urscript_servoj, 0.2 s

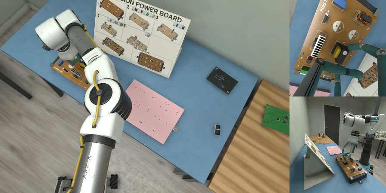R joints 90 17 -106 49 -91 72 -109, 731 -109 79, 14 -10 -98, 79 -59 18, 70, tips 0 54 154, 31 17 199, -31 18 199. Torso joints 353. Base. Camera 235 -358 983, 34 -4 -94, -3 -100 3
servoj([1.5737, 0.2941, -1.8524, 0.8569, -1.5799, 1.2611, -1.9042])
rq_move(153)
set_thumb([0.000, 0.054, 0.154])
set_index([0.031, 0.017, 0.199])
set_middle([-0.031, 0.018, 0.199])
set_torso([0.353])
set_base([0.000, 0.000, 0.0000])

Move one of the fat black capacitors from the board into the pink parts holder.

servoj([1.5851, 0.2737, -1.8061, 0.7712, -1.4914, 1.3674, -1.7102])
rq_move(152)
set_index([0.030, 0.017, 0.199])
set_middle([-0.032, 0.018, 0.199])
set_base([0.000, 0.000, -0.0001])
